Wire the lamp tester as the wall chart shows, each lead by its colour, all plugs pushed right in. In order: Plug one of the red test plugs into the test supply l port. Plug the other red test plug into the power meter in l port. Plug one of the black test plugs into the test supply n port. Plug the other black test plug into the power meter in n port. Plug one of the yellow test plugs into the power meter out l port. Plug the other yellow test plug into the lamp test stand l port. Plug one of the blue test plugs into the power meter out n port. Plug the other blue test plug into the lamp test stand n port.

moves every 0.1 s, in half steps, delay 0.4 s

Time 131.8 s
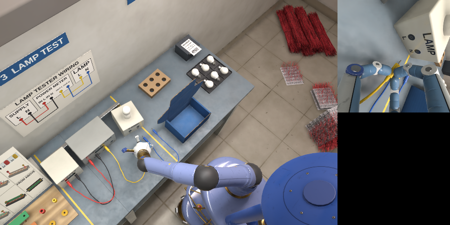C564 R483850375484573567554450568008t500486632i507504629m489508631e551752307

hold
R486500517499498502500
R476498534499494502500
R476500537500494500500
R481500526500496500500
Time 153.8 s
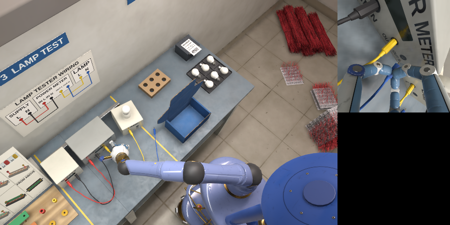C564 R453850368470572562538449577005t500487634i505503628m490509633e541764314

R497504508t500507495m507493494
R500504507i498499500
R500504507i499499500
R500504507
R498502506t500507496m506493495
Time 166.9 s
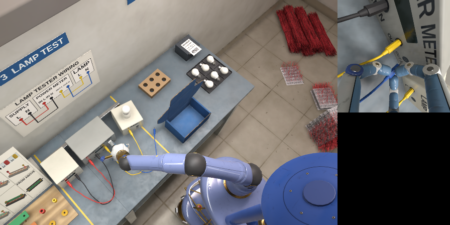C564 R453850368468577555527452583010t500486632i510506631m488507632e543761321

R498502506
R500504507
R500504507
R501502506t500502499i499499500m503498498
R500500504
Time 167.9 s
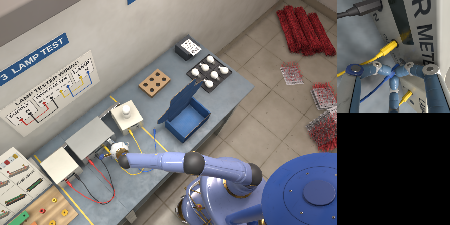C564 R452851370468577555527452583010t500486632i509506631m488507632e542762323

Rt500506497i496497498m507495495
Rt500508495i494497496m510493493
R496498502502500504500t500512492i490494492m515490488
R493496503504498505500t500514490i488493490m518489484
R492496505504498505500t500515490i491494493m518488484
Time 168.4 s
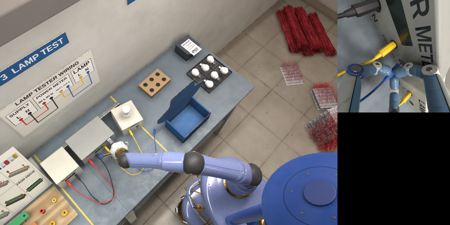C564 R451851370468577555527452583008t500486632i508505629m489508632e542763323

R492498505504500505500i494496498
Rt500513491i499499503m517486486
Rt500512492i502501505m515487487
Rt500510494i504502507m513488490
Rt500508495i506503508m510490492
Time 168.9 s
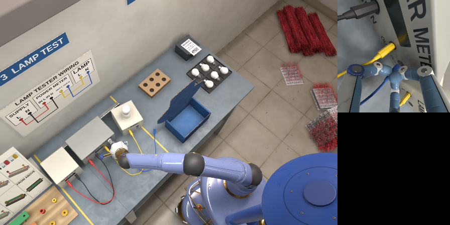C564 R451850371466575557528451582004t500488632i497498620m490510633e541763321

Rt500507496i507504508m509491493
Rt500504496i510506509m506493494
R499500502502498501500t500498498i515509510m499497497
R500500500504498505500t500493500i518510510m495500498
R502502497507498507500t500494500i516509508m494500499
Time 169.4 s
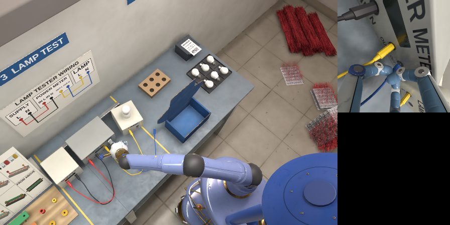C564 R451850371465574557528450582004t500489633i496498621m490510634e541763321

R507502493513496513500t500494500i511506504m494501500
R509504489515494517500i509505503m498501500
R511506486516494515500t500497500
R511504486515496514500i500499500
R506500490511498509500
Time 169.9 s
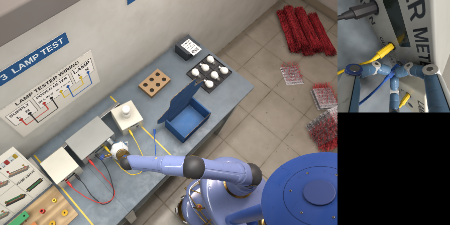C564 R451850371461570560529448580016t500483633i512507631m485509633e542762315

Ri498499499
Rt500501500
Ri499500500
Rt500503500i498499500m502498500
R502504504t500505500i496498500m504497500
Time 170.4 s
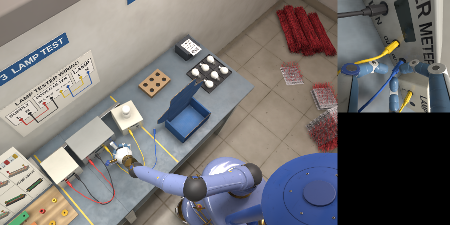C564 R453851368450557565532442575023t500480633i517509633m484510633e543767298

R504508505i496498500
Rt500504500i496498500m504498500
Rt500504500i496497500m504498500
Rt500504500i500499500m504498500
Rt500504500i501500500m505497500
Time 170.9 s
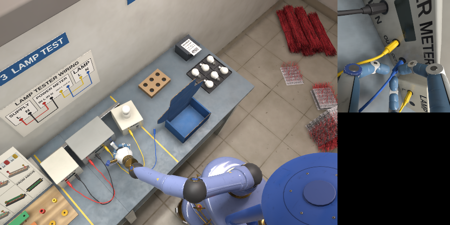C564 R453852369451557565532442575015t500484633i514508633m487508633e543768298

R499500502t500504500m500500499e500506493
R499496502t500500499i498499499m501499499
R498494503t500507495i488494492m510494492
R496496507t500513490i481489484m519489484
R493498507t500515489i480489483m520488482e496506502
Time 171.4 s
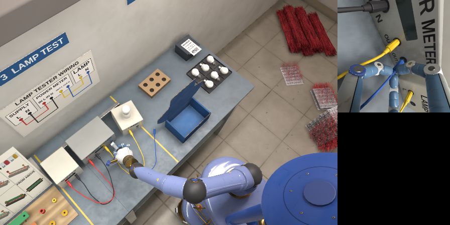C564 R453852369451557565532442575009t500490633i513507633m490506633e543769297

R490500512i482490485e495508504
R486498515i486492489m520488482e492506512
R485498516t500515489i486492489
R489498514t500515488i485492488m521488480
R492498509
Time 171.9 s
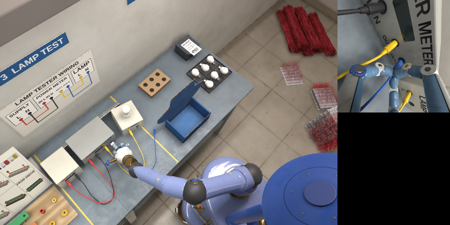C564 R453851369451557566532442575001t500491631i506503627m491505631e542769297

R497498505t500509492i491495493m515492487
R500500500t500498498i503502501m502499496
R503500499t500489501i512507505m492505501
R505500496t500488502i513508506m490506502
R508498491t500489502m490506502
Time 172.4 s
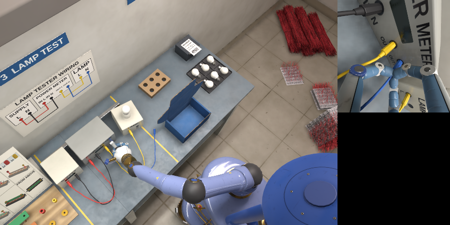C564 R452851370451557565532442575001t500491632i506503627m491505632e542769297

R509496489t500493501m495503501
R507498493i501501500m499501500
hold
Rt500500501
Rt500501500
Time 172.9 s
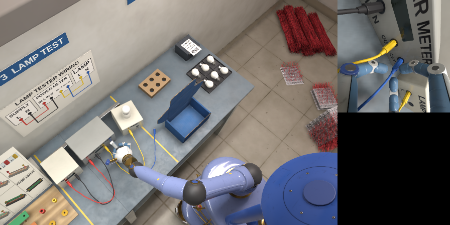C564 R453850369451557565532442575028t500477633i518510633m481511633e543769295

R503496499t500502500
R514484493497504501500t500503499
R531474489496510500500
R554474497489526498500
R573478509482542498500t500501500
R584486521477554499500
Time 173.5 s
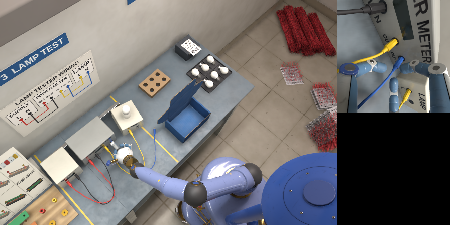C564 R456848367452558566534443575027t500478633i518511633m482511633e544767294

R588494526473562502500
R588498530473564504500
R588500533475562505500
R585502531477558507500
R580504527481550507500
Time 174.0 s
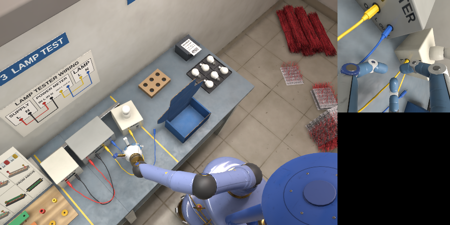C564 R475844371478569569562455564026t500479633i518511633m482511633e550754302

R569508523488532504500
R552510515493516503500
R529506507497508501500e506496494
R511502502
hold
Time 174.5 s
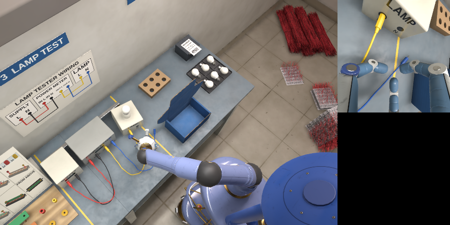C564 R498845378503580559588470536026t500479633i518511633m482511633e554747310

hold
R506514516t500499500i501500500m499500500
R512530534
R512538544
R513540546
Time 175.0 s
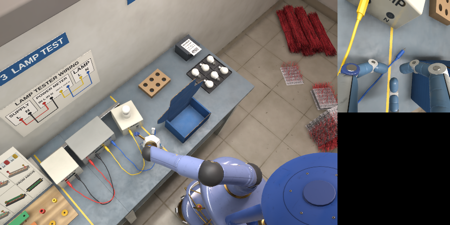C564 R502846379505581558590471533026t500479633i518511633m482511633e555747310

R510534544502498501500e477524509
R507526538e480524506
R503520525
R500514519
R501508510
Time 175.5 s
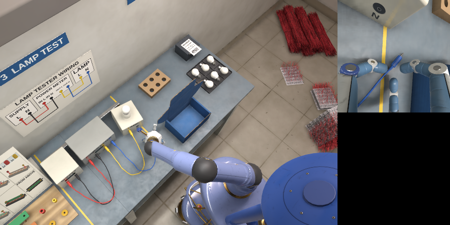C564 R505856391505581559590470533028t500478633i519511633m481511633e549753314

R500508507500500500500
hold
hold
Rt500503501i497499500m501498501
Rt500508501i493496500m506496501
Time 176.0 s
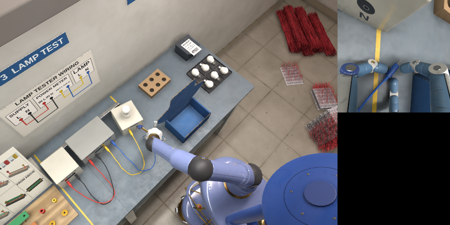C564 R505858394504581558590471534027t500479632i519511633m481511632e547754316

R501508503t500506500i495497500m505496500
Rt500502499i496498498m503497498
Rt500504497i494496496m506495496
Rt500505497i493496495m507495495
hold
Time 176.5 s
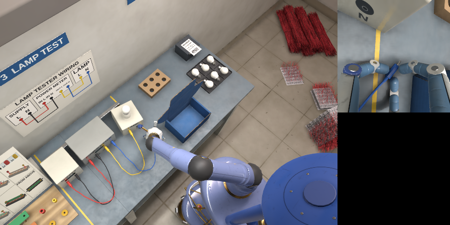C564 R505859395504581558590471534017t500484633i514508633m486510633e547755317

Rt500505498m504495497
Ri498499500
R502506501m503494498
R502504501t500506497
R503498499
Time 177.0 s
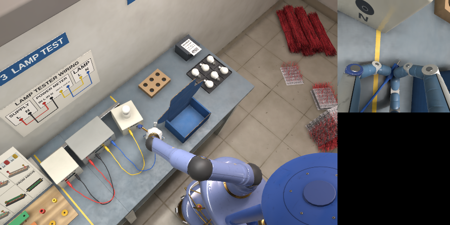C564 R505859395504581558590471534008t500486631i507504628m490509630e547755316

R502490497
R499484487i500500501m502494497
R493482477t500504497i502501502m501494498
R487478473
R483474475
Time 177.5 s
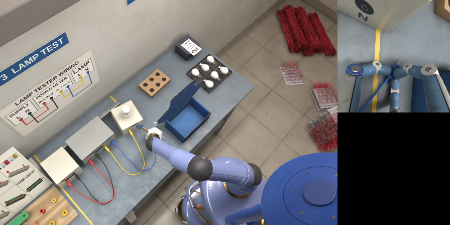C564 R505858395504581559590471533007t500486632i506504628m490509631e547754316

R477472480i500499500m502494497
R474474488t500503498i501501500m500496498
R483482494
hold
Rm502496498
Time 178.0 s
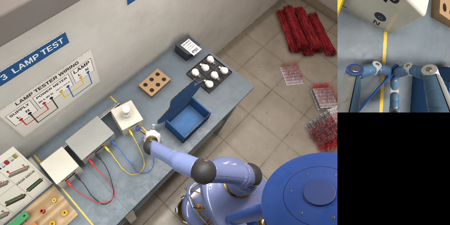C564 R500851388504581559590471533009t500486632i508504630m489508632e550752312

hold
R497502501500498500500
R488508500500486500500
R479514499500476500500
R477514499497470501500
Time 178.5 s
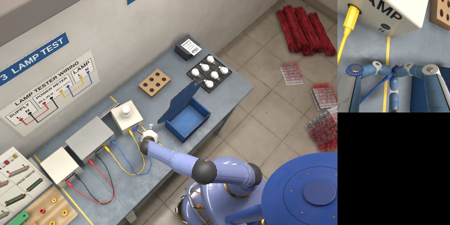C564 R499850387505581559590471533010t500486632i509506630m487508632e550752312

R477516499497468501500
R479518499499468502500i499499500m504496497
R482520498499470502500t500503498m505496496
R488522500498480499500t500504498i498498499m506495496
R493522500500490500500m506496497
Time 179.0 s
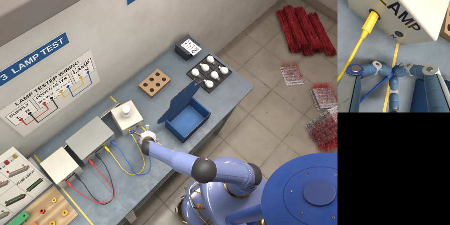C564 R493853387492582557580471552010t500486632i509506630m487508632e550751314

Rt500502499i501501500m503497498
Rt500497499i507504502m497500499
R503500499t500493500i510506503m494502500
Rt500493501i509505503m493503501
R500500500t500495501
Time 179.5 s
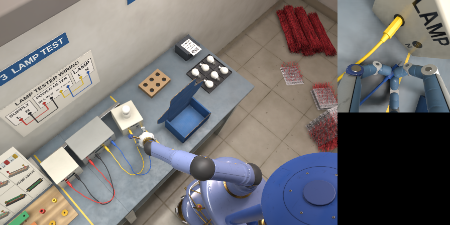C564 R490858387483582555571471565009t500486632i508505630m489508632e549753316

Rt500498500
Rm499500500
hold
R501500498
R500502496
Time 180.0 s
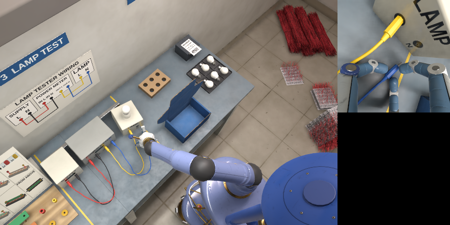C564 R490859387483582555571471565026t500479632i518510633m482510632e549753316

R500504496
R502506497
R502506497t500500501
Rm498499501
hold
Rt500499501
Rt500502501i497499500m501497501
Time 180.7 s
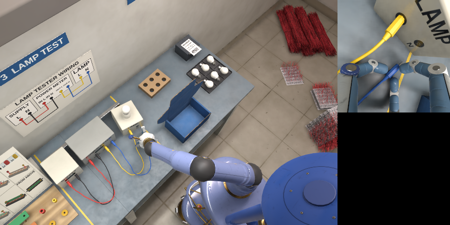C564 R490859386482582555571472565025t500480632i518510633m483511632e549753315

Rt500508500i492496499m506495500
R501508498t500505500i495497500m508494500
Rt500505500i496497500m504496500
Rt500504500i496497500m503496500
Rt500501499i498499498m502497498
Rt500503497i494497496m505495496
Rt500504497m506495495
Rt500505497i494497497m506495495
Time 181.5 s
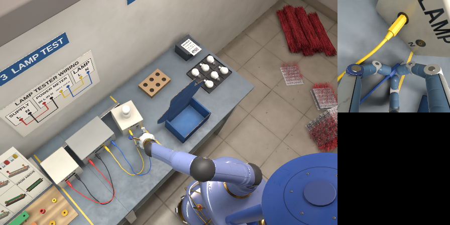C564 R490859386482582555571472565012t500486633i512507633m489508633e549753315

Ri495497498m507494495
R502506501
Rt500506496i495497498m508493494
hold
R501498503
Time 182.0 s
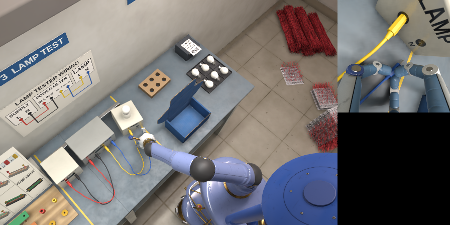C564 R490859386483582555571472565008t500486633i508505630m490508633e549753315

R501488503
R500476500500500500500i498499500m507494494
R500468500t500505497i500500501m506495495
R499464502
R498466503
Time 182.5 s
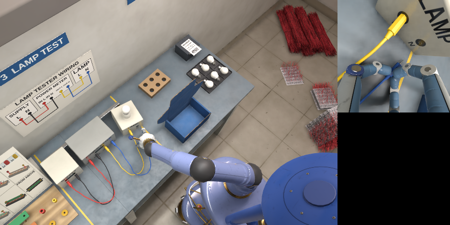C564 R490858386483582555571471564006t500486633i505503628m490507634e549752315

R499478502
hold
R500498500
hold
hold
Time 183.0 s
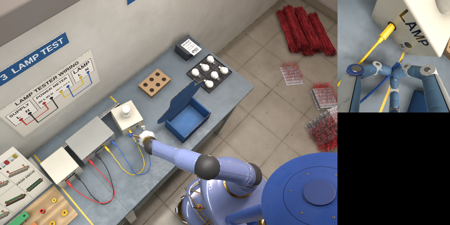C564 R490850386483582555571471565006t500486633i505503628m490508634e553748316

hold
hold
hold
hold
hold
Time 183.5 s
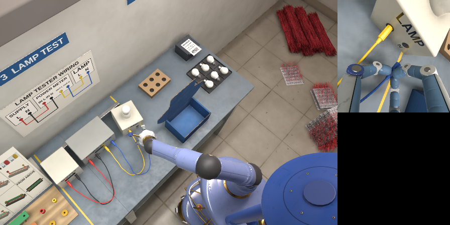C564 R490850386483582555571471565006t500487633i506503628m490508633e553747316

hold
R500498493505492492500
R500498486513484480500
R500498486520480472500
R500498488522476469500e488520471
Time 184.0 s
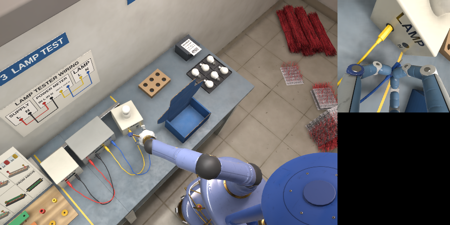C564 R490850386483582555571471565006t500486633i506503628m490508633e553748316

R501500487520478472500e490518472
R502498485517484480500e492514471
R500498488511492490500
hold
hold
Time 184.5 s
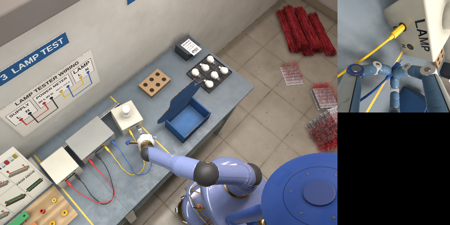C564 R490849383490574567546444569006t500486633i506503628m490508633e551751309

hold
R487502520501504498500
R475504536503506499500
R475506536502504501500
R482502524501504503500
R491500513t500505497i499500501m506494495
